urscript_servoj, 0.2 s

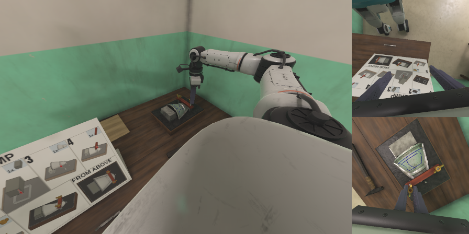R joints 89 83 -92 79 -89 87 -41, 405 -588 130, 0 0 -100, 60 -80 0, 17. L joints 116 40 -97 95 -69 98 -124, 460 190 307, 0 0 -100, 0 100 0, 128. Torso joints 383. Base. Head -52 44. Camera 121 -65 556, 44 -57 -69, -79 -62 0
servoj([1.5461, 1.4482, -1.6019, 1.3746, -1.5619, 1.5161, -0.7162]) # right
rq_move(221) # right
servoj([2.0227, 0.6921, -1.6848, 1.6542, -1.2095, 1.7170, -2.1711]) # left
rq_move(0) # left
set_torso([0.383])
set_base([0.000, 0.000, 0.0000])
set_head([-0.9066, 0.7683])

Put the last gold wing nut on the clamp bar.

servoj([1.5399, 1.4400, -1.6041, 1.3721, -1.5613, 1.5070, -0.7110]) # right
rq_move(255) # right
set_base([0.000, 0.000, 0.0002])
